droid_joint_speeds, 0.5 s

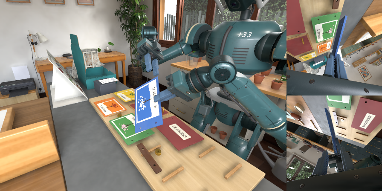R joints 51 38 -31 120 -105 77 136, 470 -74 261, 41 71 -58, -81 0 -58, 30. L joints 43 22 -30 109 -120 77 125, 516 23 193, 41 -71 -58, 81 -1 58, 3. Torso joints 433. Base. Camera 809 381 423, -49 -76 -43, -84 55 -1

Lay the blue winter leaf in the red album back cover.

[-0.03, -0.04, -0.04, -0.03, -0.05, -0.05, -0.03, 0.73, 0.00, 0.00, 0.00, 0.00, 0.00, 0.00, 0.00, 1.00, 0.000, 0.000, 0.000, 0.000]
